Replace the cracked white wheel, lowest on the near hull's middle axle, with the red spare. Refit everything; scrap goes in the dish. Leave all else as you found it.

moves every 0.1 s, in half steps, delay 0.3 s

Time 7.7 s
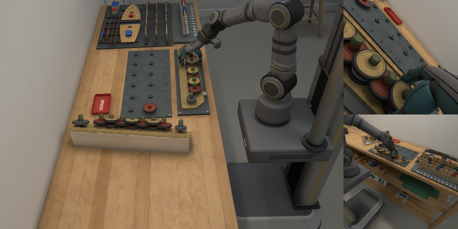C543 R512705551499600501400499496057t513504605i520574606m505575606e585625502

R498502501i500495500m500495500
Ri500495500m500495500
Ri500495500m500495500
Ri500495500m500495500
Ri500499500m500499500
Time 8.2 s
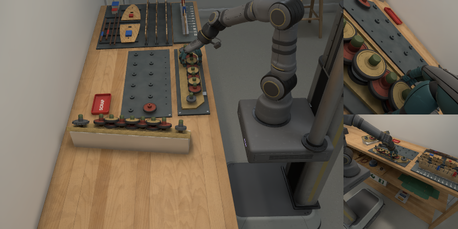C543 R512705551499600500400499496050t513506605i520568606m505569605e585625502

Rt501522498i499489498m500490497
Rt503543488i498479494m499481493
Rt506555476i497471490m499473488
hold
R498496501t506554474i496468489m499470487
R498490501
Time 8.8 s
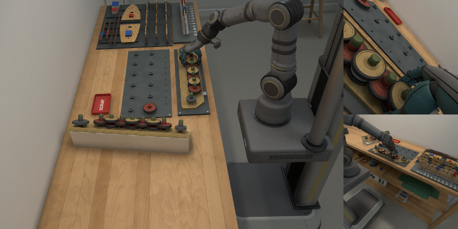C543 R512705551499600500400499496044t513508605i521564605m505565605e585625502

R498486501i497468488
R500486503
R500484503
hold
R501484502
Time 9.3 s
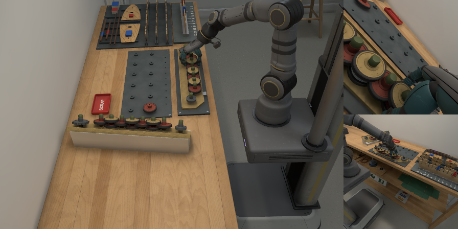C543 R512704551500600500400500496043t515509605i515564605m507564605e585625502

hold
Rt503554473
hold
hold
R500494503t500532493i501482496m498484495
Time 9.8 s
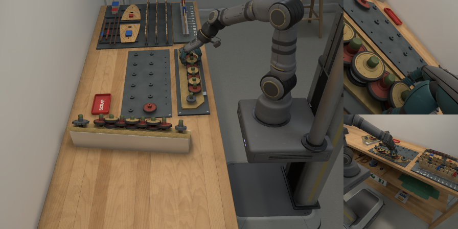C543 R512704551500600500400500496043t515509605i516564605m507565605e586625502

R500502503t501500500i500499500m500499500
R501506502t500499500i499501500m500501500
R500508500t500499500i499502500m501502500
R500506497t500499500i499502500m501502500
R501504489t500498500i499502500m501502500
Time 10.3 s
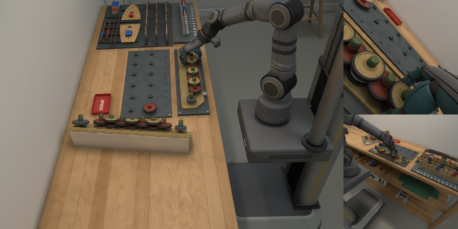C543 R512704551499600500400499496046t515507605i517565606m507565605e585625502

R501502470t499494499i500509500m500508500
R500502448t499493499i502515500m500514500
R501502428t498496499i503516499m499514499
R502502419t499500500i502507499m499512499
R501502431t499503500i502498499m499507499
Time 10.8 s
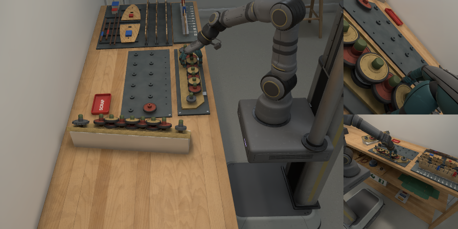C543 R512705548499600500400499496056t515503605i517571606m507571605e586625501

R501500449i501494500m499502500
R499500472i501494500m500496500
Rm500495501
Rm500494501
Rt500505500i500496500
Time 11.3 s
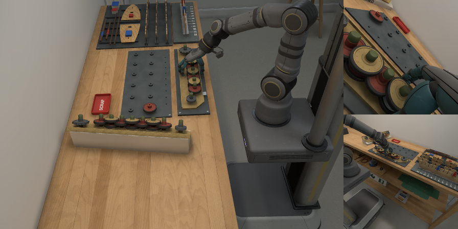C543 R513705534499600500400499496066t513502604i520578605m505585604e594625494

Rt500507500i500494500m500494500
Ri500494500
Rt500506500i500494500m500495500
Rt499500500i500495500m500495500
Ri500495500m500495500
Ri500499500m500495500
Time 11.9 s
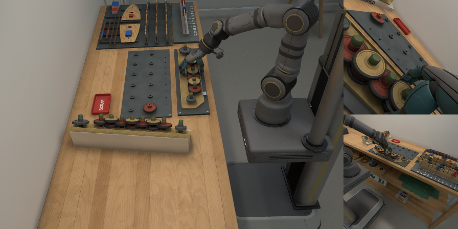C543 R513705533499600500400499496053t513507604i520570605m505577605e594625493

Rm500495500
Ri500501500m500495500
Rm500495500
Rm500495500
Rm500496500
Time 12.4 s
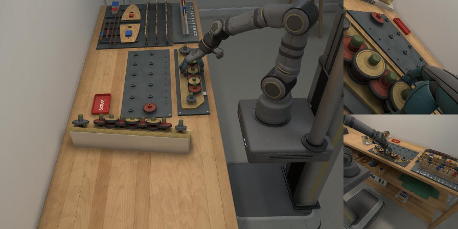C543 R513705533499600500400499496050t512506604i520568605m505571605e594625493

Rt501512500i499495500
Rt503534493i498484498m500486497
Rt505551480i498474494m500477492
Rt506554474i498471491m499473489
Rt507554472i497469490m499472488
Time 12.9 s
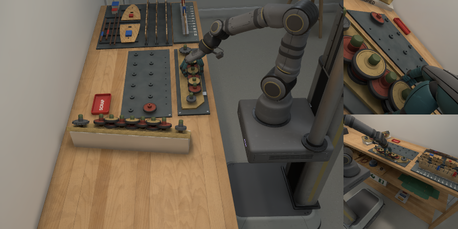C543 R513705533499600500400499496046t513508604i520567605m505567605e594625493

R497496500t507554472m499471488
R497490500
R497486500t507552474i497470490m501473489
R497486500
R497484500t506554471i499468489m503473488
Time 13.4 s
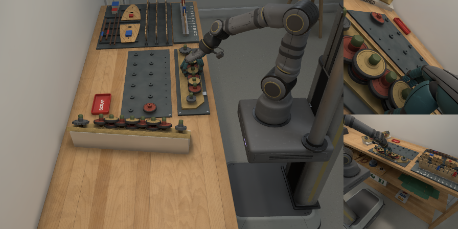C543 R513704533500600500400500496042t512511605i519566605m502565605e595625493

hold
R497488500
R497488500i490471490m504473488
hold
hold
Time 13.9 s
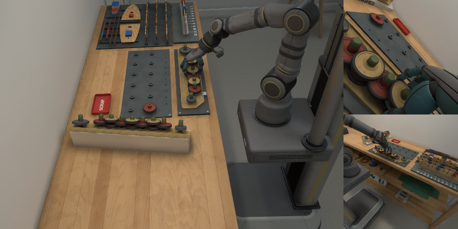C543 R513703533500600500400500496039t512511605i529562605m500564605e595625493

hold
hold
hold
hold
hold
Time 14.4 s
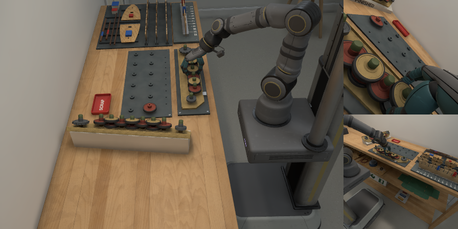C543 R513703532498600500400498496035t511516604i519562605m511565605e596625492

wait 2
Rt507546477i498476492m494475489
Rt504530490i499485496m494483494
R495498507t502509500i501496500m496493499
Rt501499501i501502500m498498500
R495500504i501505501m499499500
Rt499500500i500505500
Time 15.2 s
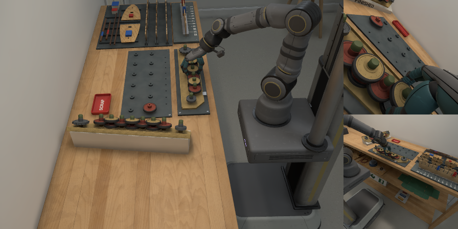C543 R513702533498600500400498496034t513516604i519560605m507565606e596625492

Rt499502500i500502500
Rt499501500i500502500m499502500
Rm500502500
Rt499500500i500502500m500503500
Rt500501500
